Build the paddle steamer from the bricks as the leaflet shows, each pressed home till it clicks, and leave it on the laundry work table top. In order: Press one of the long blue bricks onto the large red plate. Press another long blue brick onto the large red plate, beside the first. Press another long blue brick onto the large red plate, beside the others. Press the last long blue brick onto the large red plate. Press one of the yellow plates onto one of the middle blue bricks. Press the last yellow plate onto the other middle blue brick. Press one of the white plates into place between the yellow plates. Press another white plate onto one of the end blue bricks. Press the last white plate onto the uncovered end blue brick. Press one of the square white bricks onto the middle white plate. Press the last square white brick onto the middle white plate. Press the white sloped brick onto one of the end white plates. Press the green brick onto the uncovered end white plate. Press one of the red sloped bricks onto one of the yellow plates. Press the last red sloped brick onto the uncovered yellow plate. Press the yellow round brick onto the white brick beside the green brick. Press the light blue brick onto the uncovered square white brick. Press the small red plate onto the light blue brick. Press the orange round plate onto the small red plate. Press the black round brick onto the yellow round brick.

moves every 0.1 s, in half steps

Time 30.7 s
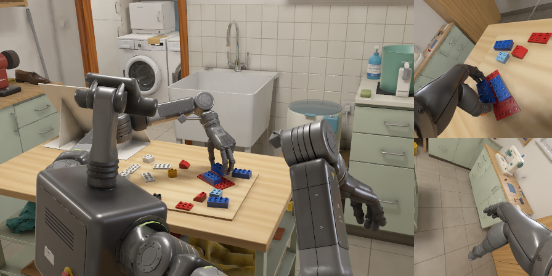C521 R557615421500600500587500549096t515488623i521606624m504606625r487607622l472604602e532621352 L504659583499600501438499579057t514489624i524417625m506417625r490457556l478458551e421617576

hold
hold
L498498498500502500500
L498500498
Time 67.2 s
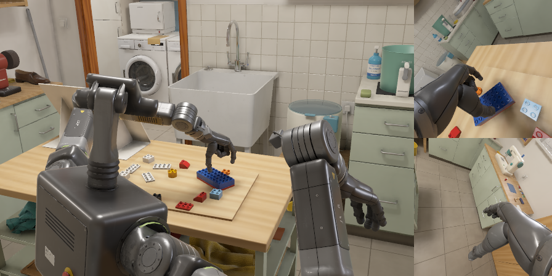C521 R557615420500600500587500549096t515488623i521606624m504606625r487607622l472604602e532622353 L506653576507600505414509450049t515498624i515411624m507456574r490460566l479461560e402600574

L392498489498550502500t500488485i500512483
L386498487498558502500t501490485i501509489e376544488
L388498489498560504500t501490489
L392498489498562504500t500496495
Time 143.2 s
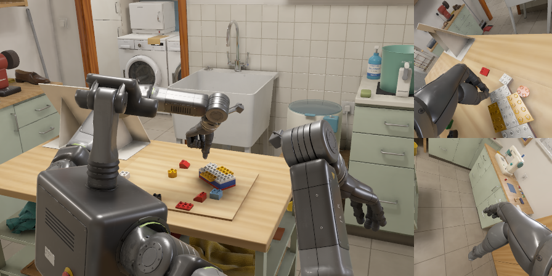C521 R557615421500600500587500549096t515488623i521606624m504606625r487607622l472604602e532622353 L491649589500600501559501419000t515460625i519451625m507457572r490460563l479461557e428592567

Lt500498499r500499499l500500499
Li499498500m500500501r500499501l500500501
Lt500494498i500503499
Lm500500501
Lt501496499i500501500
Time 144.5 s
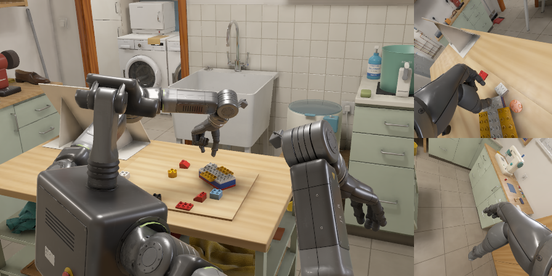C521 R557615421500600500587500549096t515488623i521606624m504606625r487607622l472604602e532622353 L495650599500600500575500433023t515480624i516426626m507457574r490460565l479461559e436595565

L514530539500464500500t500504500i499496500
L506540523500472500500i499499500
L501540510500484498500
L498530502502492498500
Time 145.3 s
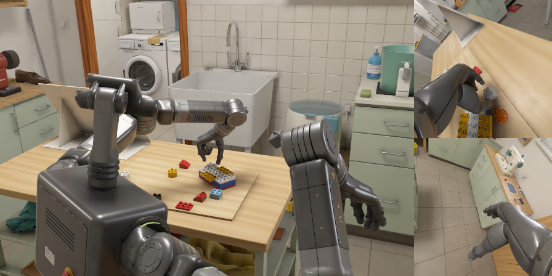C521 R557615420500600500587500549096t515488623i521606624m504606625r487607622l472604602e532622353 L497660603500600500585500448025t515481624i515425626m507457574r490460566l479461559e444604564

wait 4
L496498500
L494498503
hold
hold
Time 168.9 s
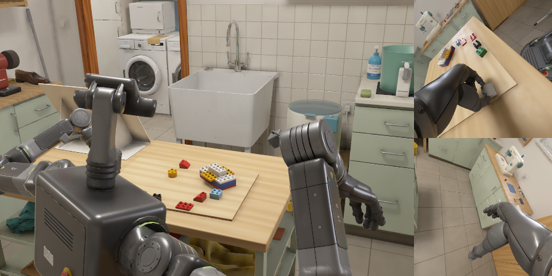C521 R556615421500600500587500549096t515488623i521606624m504606625r487607622l472604602e532622353 L411665577500600500409500542014t515473624i516432625m507456568r490460560l479461554e337642542

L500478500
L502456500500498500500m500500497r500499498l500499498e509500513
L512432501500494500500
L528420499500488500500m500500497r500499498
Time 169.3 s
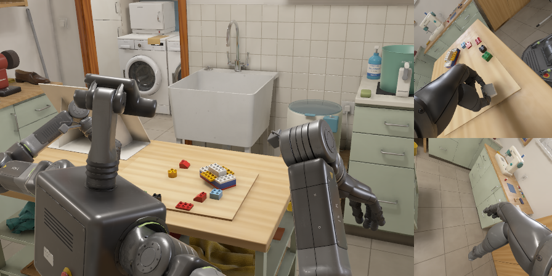C521 R556615421500600500587500549096t515488623i521606624m504606625r487607622l472604602e532622353 L412655577500600500408500539014t515473624i516432625m507456564r490459557l478460552e339641545

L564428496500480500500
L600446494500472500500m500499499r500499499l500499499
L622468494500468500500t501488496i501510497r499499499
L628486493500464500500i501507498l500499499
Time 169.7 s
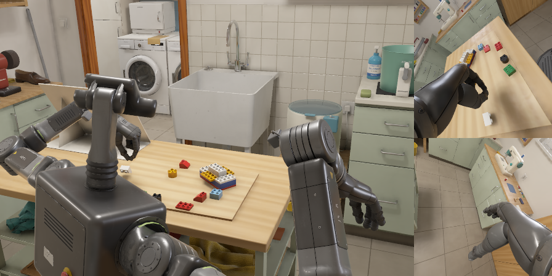C521 R556615420500600500587500549096t515488623i521606624m504606625r487607622l472604602e532622353 L430645576500600500403500522000t516458620i517447621m507455563r490458556l478459551e346632555

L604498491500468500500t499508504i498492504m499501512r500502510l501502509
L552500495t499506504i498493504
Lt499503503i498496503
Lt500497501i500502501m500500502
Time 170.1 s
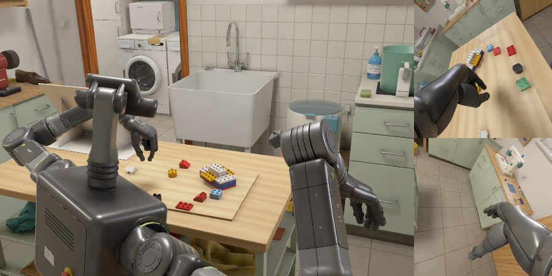C521 R556615421500600500587500549096t515488623i521606624m504606625r487607622l472604602e532622353 L443645575500600500400500509000t515463625i516441626m506456574r490460566l479461560e352626560

L500498500500500500500t500494500i501505500
L502498500t500498500i500502500
L495498507506502499500t500509500i499494500
L484500518512504499500t500516500i499487500
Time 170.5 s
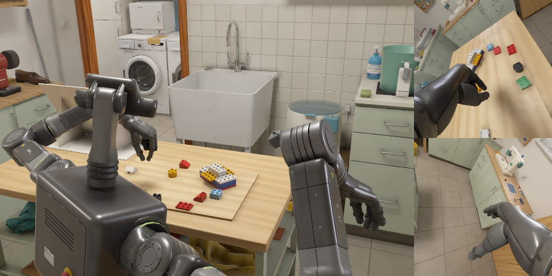C521 R556615421500600500587500549096t515488623i521606624m504606625r487607622l472604602e532622353 L443645576500600503400499510001t515464625i516440626m506456574r490460566l479461560e352627560

L475500527522506498500t500519500i499483500
L469500533530508497500t500515500i500486500
L467500535538512494500i500492500
L465500536542514494500
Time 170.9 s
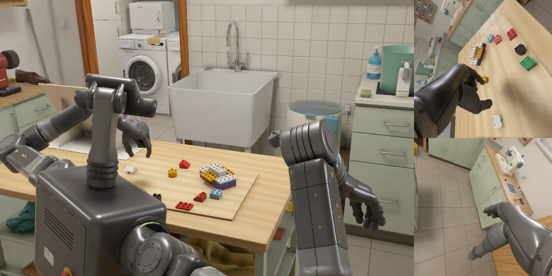C521 R556615421500600500587500549096t515488623i521606624m504606625r487607622l472604602e532622353 L437645583503597522401500515025t515481625i515425626m506456574r490460566l479461560e347630556

L463502536545514491500
L463504536545514491500
L464508538545514489500e465546449
L464514538545514487500e470552445
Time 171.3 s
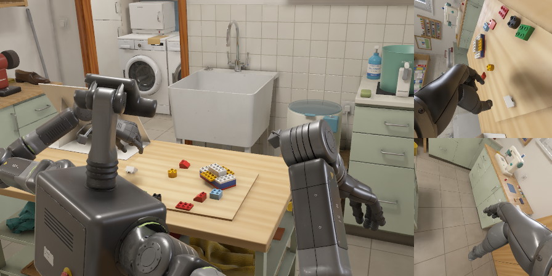C521 R556615420500600500587500549096t515488623i521606624m504606625r487607622l472604602e532622353 L430645592513584552403500525027t515482625i515424626m506456574r490460566l479461560e339638547

L467526535541512488500
L473536529537512488500
L482544520529510491500
L491544511521506494500
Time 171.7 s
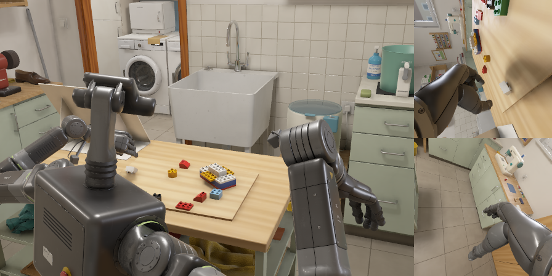C521 R556615420500600500587500549096t515488623i521606624m504606625r487607622l472604602e532621352 L424653599526564572406500534027t515482625i515424626m506457574r490460566l479461560e334648534

L496538504512504497500
L500526500
L500514500
hold
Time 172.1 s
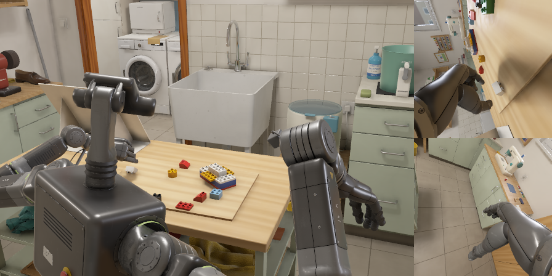C521 R556615420500600500587500549096t515488623i521606624m504606625r487607622l472604602e532621352 L424658600527562574406499535027t515482625i515424626m506457574r490460566l479461560e332651529

hold
L502500500
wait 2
L502510502500500498500e502510498
L504520502e501516494
L504526502e499510492
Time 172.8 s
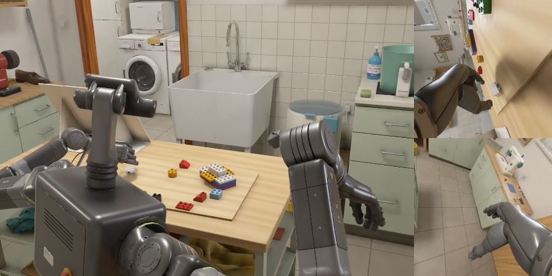C521 R556615420500600500587500549096t515488623i521606624m504606625r487607622l472604602e532622353 L424661600528562574406500535027t515482625i515424626m506457574r490460566l479461560e332653529

L502526502e497506490
L500528500e497506490
L502520500
L502514500
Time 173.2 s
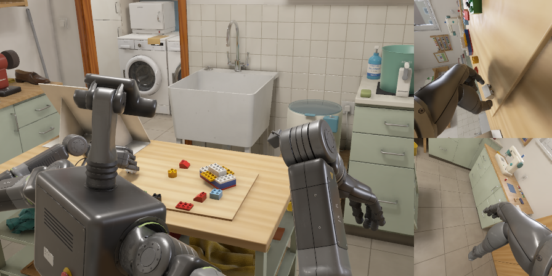C521 R556615420500600500587500549096t515488623i521606624m504606625r487607622l472604602e532622353 L424666600528562574406500535027t515482625i515424626m506457574r490460566l479461560e332653527

L500508500t500495500i500503500
L500504502t500493500i500506500
hold
Lt500494500i500506500
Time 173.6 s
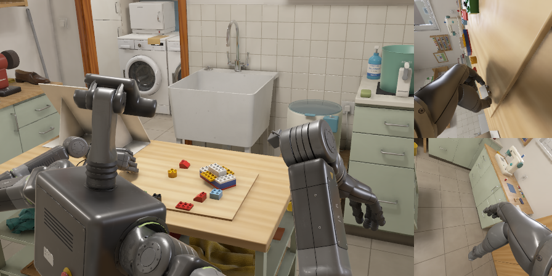C521 R556615420500600500587500549096t515488623i521606624m504606625r487607622l472604602e532622353 L424667600528562574406500535019t515477625i515429626m506457574r490460566l479461560e332653527

Lt500495500i500506500
Lt500498500i500503500
Lt500495498i500506498r500500499l500500499
Lt501489497i501511497m500500497r500500497l500500497
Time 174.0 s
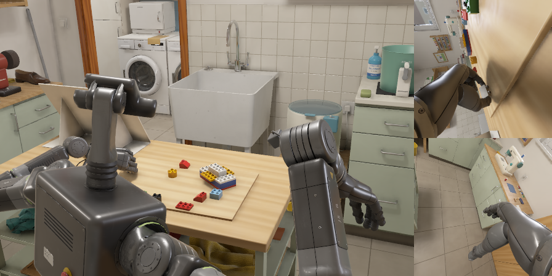C521 R556615420500600500587500549096t515488623i521606624m504606625r487607622l472604602e532622353 L424667600528562574406500535015t515475624i515432625m506457574r490460566l479461559e332653527

Lt501485496i502515496
Li502514496m500500497r500500497l501500497
Lt501485496i502514496m500500497r500500497
Lm500500497r500500497l501499498
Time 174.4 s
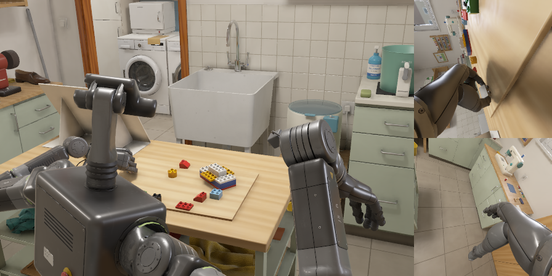C521 R556615420500600500587500549096t515488623i521606624m504606625r487607622l472604602e532622353 L424667600528562574406500535014t515474624i516433625m506456569r490460561l479460556e332653527

Lm500500497r500500497l500500498
L500496500
L500484498m500500497r500499497l500500498
L500468498498498500500
L502456500490494503500m500500497l500499498
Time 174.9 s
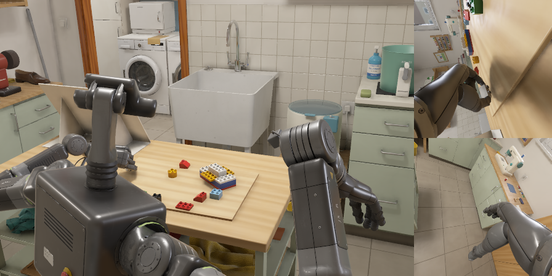C521 R556615420500600500587500549096t515488623i521606624m504606625r487607622l472604602e532622353 L424664599527562574406500534014t515474624i516432625m506456566r490459558l479460553e332653528

L504452502479488506500
L506454503467482509500m500499498r500499499l500499499e518460558
L508458503459478512500e527456568
L510460503455476513500
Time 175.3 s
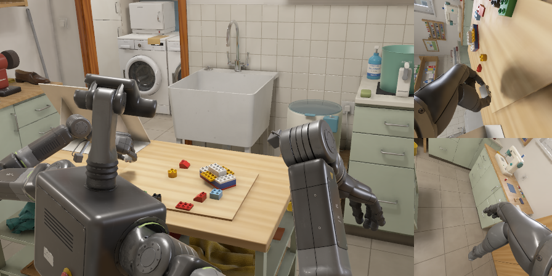C521 R556615420500600500587500549096t515488623i521606624m504606625r487607622l472604602e532622353 L424655599515578560403501523014t515474624i516432625m506456563r490458557l478459552e335645539

L510462503455476509500r499499499l500499499
L512470501452476507500
L514470501452476505500
L516474498454476503500
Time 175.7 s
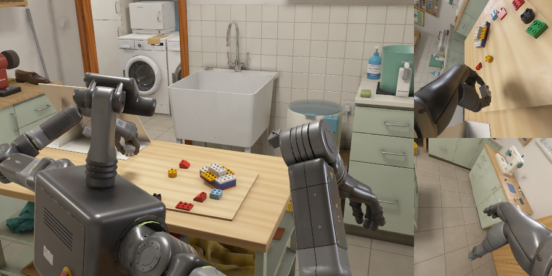C521 R556615421500600500587500549096t515488623i521606624m504606625r487607622l472604602e532621352 L426649598502595532400501506014t515474624i516432625m506455563r490457556l478458551e342634551

L518478494454476501500
L517484492454476499500
L519490492453476497500
L519498492453476495500
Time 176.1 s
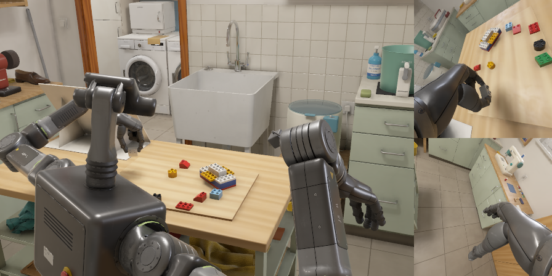C521 R556615421500600500587500549096t515488623i521606624m504606625r487607622l472604602e532621352 L430645595500600497401500487014t515474624i516432625m506455563r490457556l478458551e348629557

L519504492455476492500
L517508492457476490500
L515514492456476486500
L512520495456476484500
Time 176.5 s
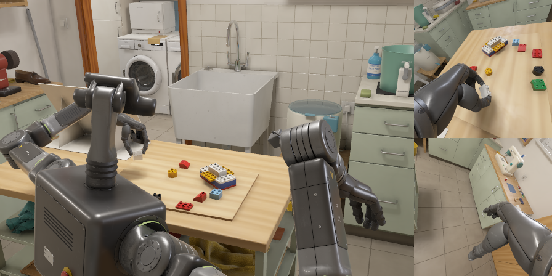C521 R556615421500600500587500549096t515488623i521606624m504606625r487607622l472604602e532621352 L434647593509595469404500472014t515474624i516432625m506455563r490457556l478458551e349628558

L510526495456476484500e489514489
L506530497458476482500e488518485
L504534500458476480500e484520482
L500532500462478478500
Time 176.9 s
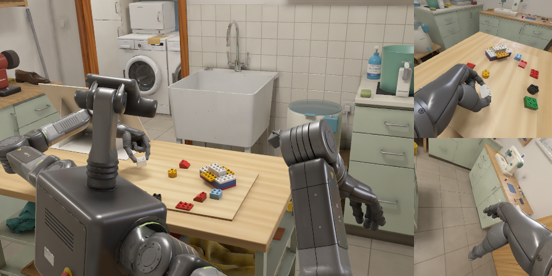C521 R556615421500600500587500549096t515488623i521606624m504606625r487607622l472604602e532622353 L436653591530575442411500454014t515474624i516432625m506455563r490457556l478458551e346631555

L498534498468480481500
L498534498476484484500
L500532500483488490500
L500526500491494495500
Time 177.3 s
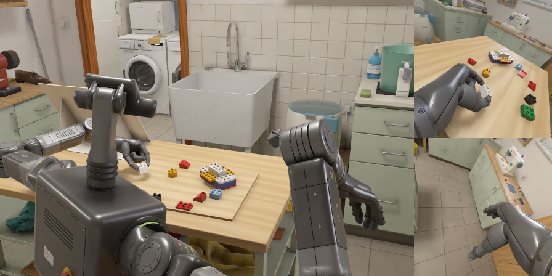C521 R556615421500600500587500549096t515488623i521606624m504606625r487607622l472604602e532622353 L436660591545559433417500444014t515474624i516432625m506455563r490457556l478458551e343633552

L500522500
L500514500
L502508500
L502504498
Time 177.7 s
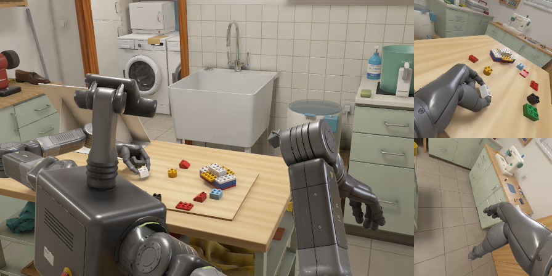C521 R556615421500600500587500549096t515488623i521606624m504606625r487607622l472604602e532622353 L436663591547558433418500443014t515474624i516432625m506455563r490457556l478458551e343634552

L500504498
L500502500
hold
Lt502485496
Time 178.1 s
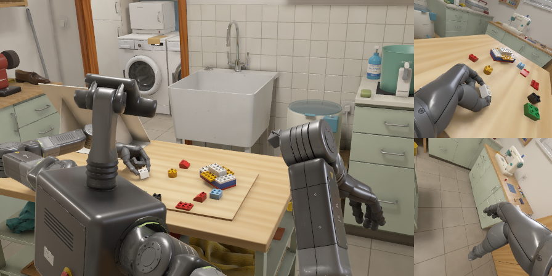C521 R556615421500600500587500549096t515488623i521606624m504606625r487607622l472604602e532622353 L436664591546558433418500443014t515474624i516432625m506455563r490457556l478458551e343633552

hold
hold
L502500498
L502500498500502498500t502489497i501511497
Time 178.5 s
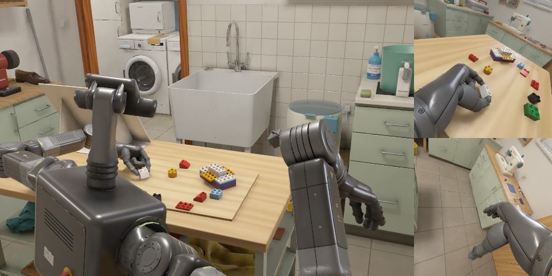C521 R556615421500600500587500549096t515488623i521606624m504606625r487607622l472604602e532622353 L437664590546558433418500443014t515474624i516432625m506455563r490457556l478458551e343633552

Lt500496499i500504499
Lt500501500i500499500
Lt500501500
Lt500502500i501498500
